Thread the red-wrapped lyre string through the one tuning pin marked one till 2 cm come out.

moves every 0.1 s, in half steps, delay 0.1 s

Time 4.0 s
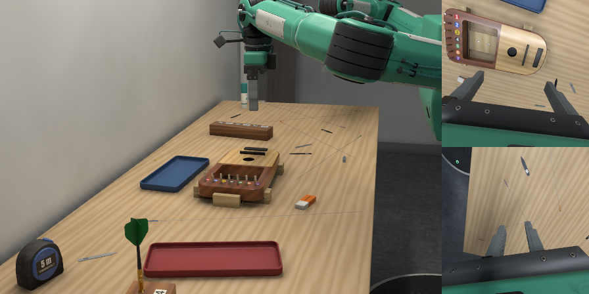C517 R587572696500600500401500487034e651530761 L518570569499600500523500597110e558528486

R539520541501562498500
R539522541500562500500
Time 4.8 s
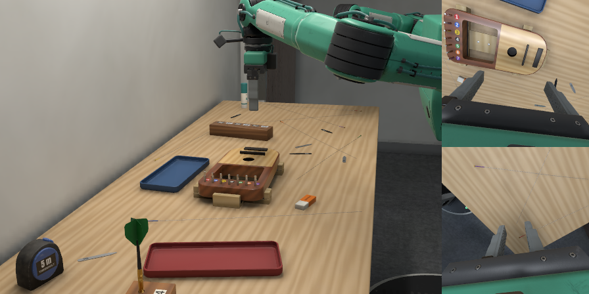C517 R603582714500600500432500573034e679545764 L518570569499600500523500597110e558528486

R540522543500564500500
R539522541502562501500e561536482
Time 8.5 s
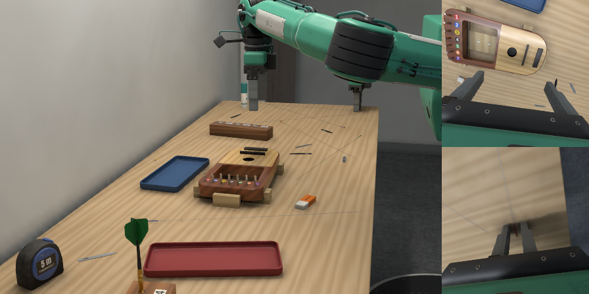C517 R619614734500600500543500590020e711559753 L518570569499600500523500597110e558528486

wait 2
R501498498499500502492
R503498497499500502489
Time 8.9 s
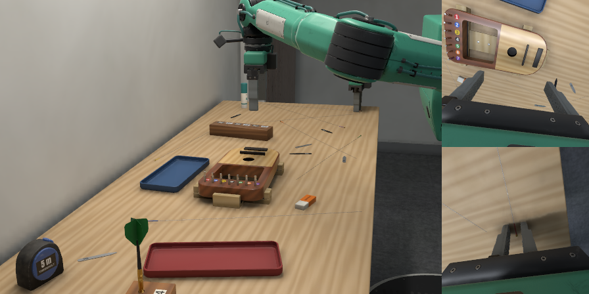C517 R619614734500600500543500590017e711559753 L518570569499600500523500597110e558528486

R503500497
R501502498
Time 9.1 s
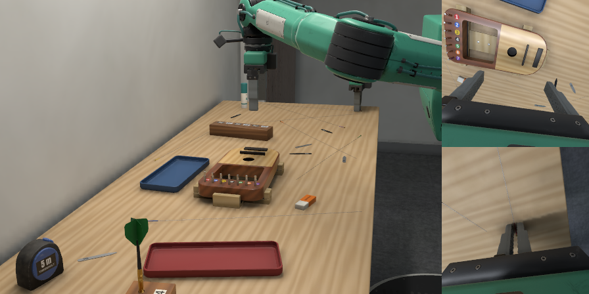C517 R620614734500600499543501590008e712559753 L518570569499600500523500597110e558528486

hold
R501502498500500500492
hold
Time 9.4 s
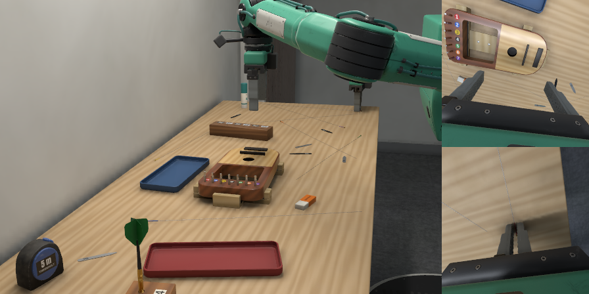C517 R620614734499600500543501590008e712559753 L518570569499600500523500597110e558528486

R501502498500500500500
hold
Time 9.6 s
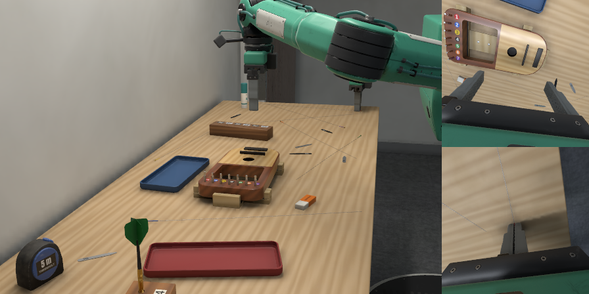C517 R620614734500600500543500590001e712559753 L518570569499600500523500597110e558528486

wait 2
R499494502500502500500
R499484504498506499500
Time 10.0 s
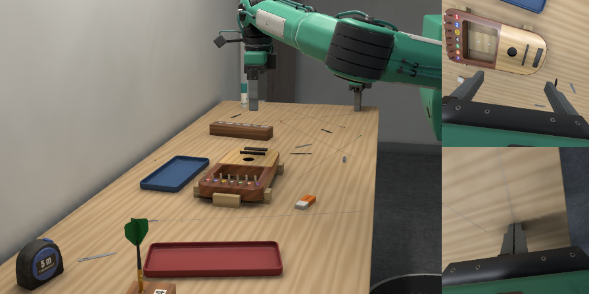C517 R620614734500600500543500590001e712559753 L518570569499600500523500597110e558528486

R498470506498506499500
R497456503502504501500
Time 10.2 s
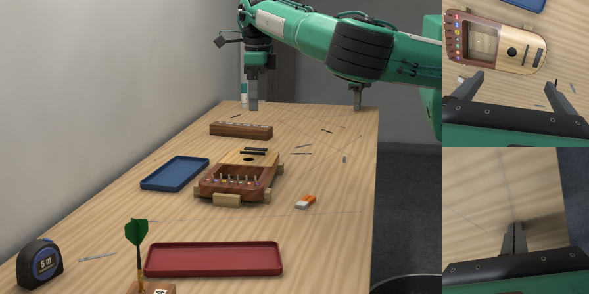C517 R619613735500600500545500589001e711559753 L518570569499600500523500597110e558528486

R496440502503504505500
R496428502507502511500e504512498
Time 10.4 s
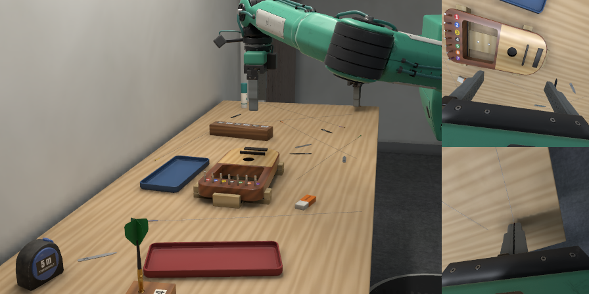C517 R619609736500600500546500589001e711559753 L518570569499600500523500597110e558528486

R492418501512500520500e509520495
R487412500514498527500e505518494
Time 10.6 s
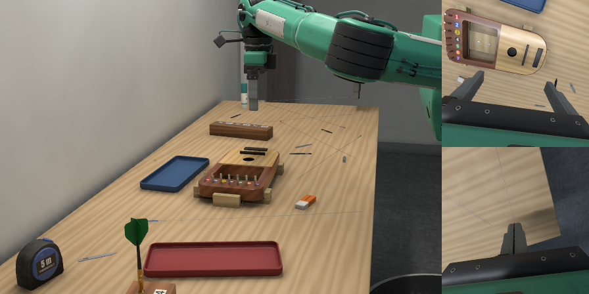C517 R618601736496600502547500588001e712560753 L518570569499600500523500597110e558528486

R479410494515494530500e496514499
R471414485513488528500
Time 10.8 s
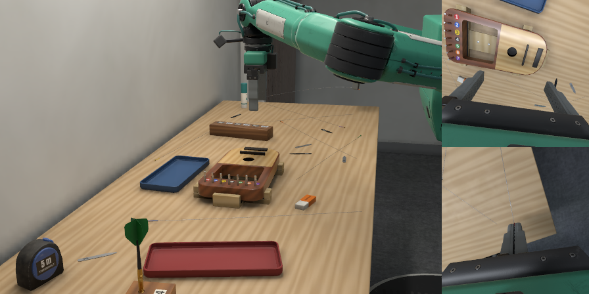C517 R617591736486599507547500588001e713562752 L518570569499600500523500597110e558528486

R460436470510478523500
R451460458506470515500
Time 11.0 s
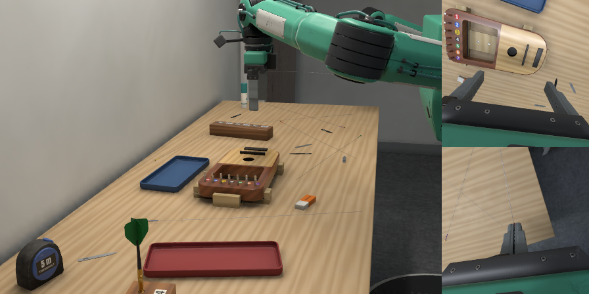C517 R614582735475596512543500590001e712563753 L518570569499600500523500597110e558528486

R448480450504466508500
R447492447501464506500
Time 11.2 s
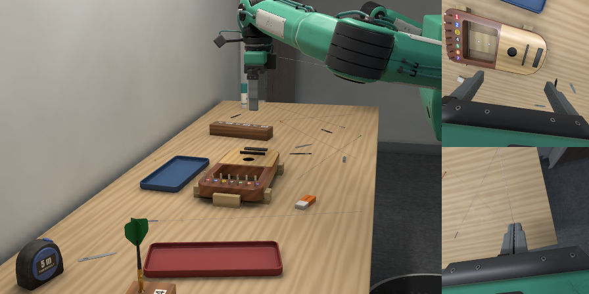C517 R609578731468594511533500594001e707561755 L518570569499600500523500597110e558528486

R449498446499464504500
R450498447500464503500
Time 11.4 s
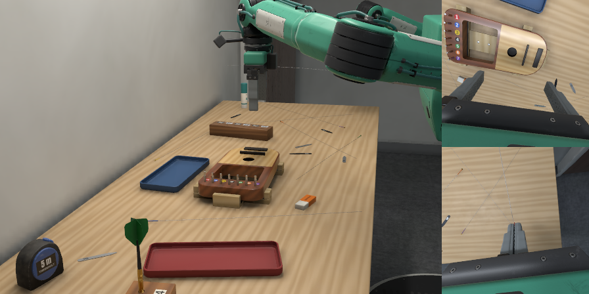C517 R603577725465594507520500598001e702557758 L518570569499600500523500597110e558528486

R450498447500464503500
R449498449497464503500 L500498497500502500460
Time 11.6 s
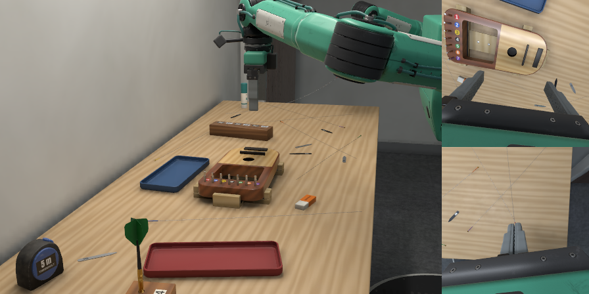C517 R597577719464593503507500600000e696553760 L518570569499600500523500597110e558528486

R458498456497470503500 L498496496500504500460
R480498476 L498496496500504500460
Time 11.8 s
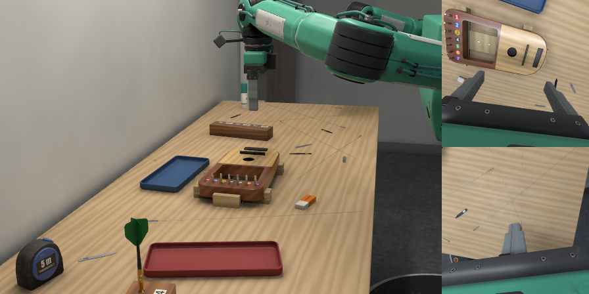C517 R593577715463593499497500600000e689549762 L518570569499600500523500597108e558528486

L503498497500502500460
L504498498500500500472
